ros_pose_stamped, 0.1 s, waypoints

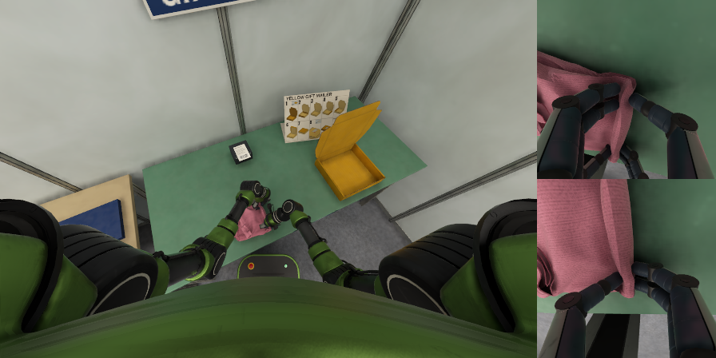R 327 -1 19, -1 19 -98, 32 -93 -18, 10, tips 0 -12 142, 12 14 144, -12 14 144. L 443 47 20, -14 12 -98, 45 -88 -17, 10, tips 0 11 141, 12 -16 144, -12 -16 144. Base. Head 0 62. Camera 96 0 993, 47 0 -88, 0 -100 0
right_pose: {position: {x: 0.3269, y: -0.0007, z: 0.0191}, orientation: {x: -0.982, y: -0.164, z: -0.009, w: 0.093}}
right_gripper: {position: 0.0097}
right_thumb: {thumb_x: 0.0000, thumb_y: -0.0125, thumb_z: 0.1419}
right_index: {index_x: 0.0115, index_y: 0.0143, index_z: 0.1440}
right_middle: {middle_x: -0.0115, middle_y: 0.0143, middle_z: 0.1441}
left_pose: {position: {x: 0.4434, y: 0.0465, z: 0.0204}, orientation: {x: -0.967, y: -0.236, z: 0.051, w: 0.077}}
left_gripper: {position: 0.0101}
left_thumb: {thumb_x: 0.0000, thumb_y: 0.0113, thumb_z: 0.1412}
left_index: {index_x: 0.0115, index_y: -0.0160, index_z: 0.1441}
left_middle: {middle_x: -0.0115, middle_y: -0.0157, middle_z: 0.1443}
base: {forward: 0.0000, left: 0.0000, turn_left: 0.000}
head: {pan: -0.001, tilt: 1.081}

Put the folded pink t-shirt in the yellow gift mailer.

right_pose: {position: {x: 0.3258, y: 0.0014, z: 0.0184}, orientation: {x: -0.982, y: -0.164, z: -0.009, w: 0.093}}
right_gripper: {position: 0.0000}
right_thumb: {thumb_x: 0.0000, thumb_y: 0.0039, thumb_z: 0.1344}
right_index: {index_x: 0.0115, index_y: -0.0001, index_z: 0.1394}
right_middle: {middle_x: -0.0115, middle_y: 0.0003, middle_z: 0.1392}
left_pose: {position: {x: 0.4423, y: 0.0490, z: 0.0189}, orientation: {x: -0.968, y: -0.235, z: 0.052, w: 0.070}}
left_gripper: {position: 0.0000}
left_thumb: {thumb_x: 0.0000, thumb_y: -0.0032, thumb_z: 0.1343}
left_index: {index_x: 0.0115, index_y: -0.0015, index_z: 0.1391}
left_middle: {middle_x: -0.0115, middle_y: -0.0005, middle_z: 0.1388}
base: {forward: -0.0001, left: 0.0004, turn_left: -0.001}
head: {pan: 0.009, tilt: 1.080}
